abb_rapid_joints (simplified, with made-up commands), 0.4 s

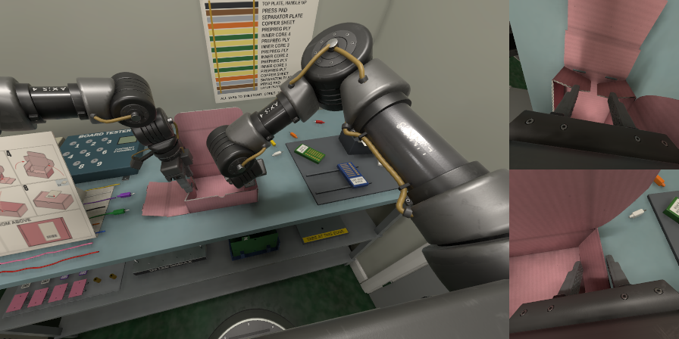R joints 106 -4 -123 106 -74 -26 17, 564 -70 46, 61 -14 -78, 2 -98 20, 43. L joints 105 20 -110 96 -65 14 79, 543 123 72, 1 -15 -99, 100 3 1, 53. Torso joints 702. Base. Head -10 47. Camera 126 -13 538, 67 -12 -73, -17 -98 0
T_ROB_R: MoveAbsJ [106.2,-4.2,-123.3,106.5,-73.9,-26.1,16.6], v10, fine, tool0;
T_ROB_R: g_MoveTo 43.4;
T_ROB_L: MoveAbsJ [104.7,20.4,-110.2,96.5,-65.0,13.5,78.7], v10, fine, tool0;
T_ROB_L: g_MoveTo 53.4;
Set_torso [702.4];
Set_base [0.0,0.0,0.0];
Set_head [-10.0,47.0];

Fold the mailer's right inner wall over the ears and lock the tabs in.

T_ROB_R: MoveAbsJ [105.1,-3.4,-124.2,106.3,-73.3,-27.2,15.8], v30, fine, tool0;
T_ROB_R: g_MoveTo 29.5;
T_ROB_L: MoveAbsJ [104.0,20.0,-110.8,95.7,-64.9,13.3,78.2], v20, fine, tool0;
T_ROB_L: g_MoveTo 54.3;
